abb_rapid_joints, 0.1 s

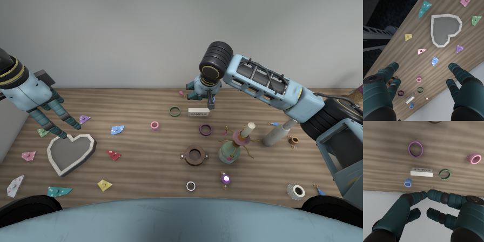R joints 59 30 -67 104 50 -94 -31, 502 -79 210, 29 2 -96, -9 100 -1, 0, tips 1 0 132, 19 13 106, -19 13 106, -19 -13 105. L joints 82 89 -68 133 100 -101 -93, 335 322 330, -1 0 -100, 74 67 0, 96, tips 18 56 131, 19 -56 131, -19 -56 131, -19 56 131. Torso joints 777. Base. Head 0 60. Camera 120 1 680, 50 0 -87, 0 -100 0
T_ROB_R: MoveAbsJ [59.3,29.6,-66.6,104.4,50.4,-94.4,-30.9], vmax, fine, tool0;
T_ROB_R: g_MoveTo 0.0;
T_ROB_R: Set_thumb [1.2,0.0,132.3];
T_ROB_R: Set_index [18.6,13.2,105.9];
T_ROB_R: Set_middle [-18.6,12.8,105.6];
T_ROB_R: Set_ring [-18.6,-12.7,105.5];
T_ROB_L: MoveAbsJ [82.3,89.1,-68.1,132.9,99.8,-100.7,-93.2], vmax, fine, tool0;
T_ROB_L: g_MoveTo 95.6;
T_ROB_L: Set_thumb [18.5,56.0,131.0];
T_ROB_L: Set_index [18.6,-55.8,131.2];
T_ROB_L: Set_middle [-18.6,-56.0,130.7];
T_ROB_L: Set_ring [-18.6,56.4,130.9];
Set_torso [777.0];
Set_base [0.0,0.0,0.0];
Set_head [0.1,60.2];

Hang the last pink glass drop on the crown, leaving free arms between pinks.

T_ROB_R: MoveAbsJ [59.3,29.7,-66.6,104.7,50.4,-94.5,-30.7], vmax, fine, tool0;
T_ROB_R: Set_thumb [0.9,0.0,132.2];
T_ROB_R: Set_index [18.6,13.0,105.7];
T_ROB_R: Set_middle [-18.6,12.7,106.2];
T_ROB_R: Set_ring [-18.6,-12.8,105.4];
T_ROB_L: MoveAbsJ [82.4,89.3,-68.0,133.1,99.9,-100.7,-93.2], vmax, fine, tool0;
T_ROB_L: Set_index [18.6,-56.7,130.8];
T_ROB_L: Set_middle [-18.6,-56.4,130.6];
T_ROB_L: Set_ring [-18.6,57.1,131.3];
Set_base [46.7,0.0,0.0];
Set_head [0.1,60.1];
